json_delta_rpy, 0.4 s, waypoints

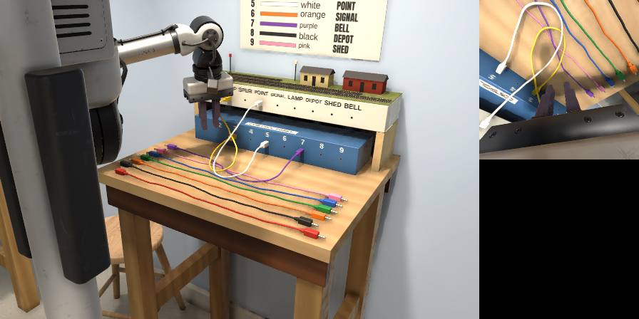R 728 153 95, 15 9 -99, -84 54 -8, 20. Base. Camera -59 -447 407, 77 50 -38, 55 -84 1

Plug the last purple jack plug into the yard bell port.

{"arm": {"position": {"x": -4.3, "y": 105.1, "z": -13.9}, "rotation": {"roll": -4.0, "pitch": 6.5, "yaw": 24.7}}}
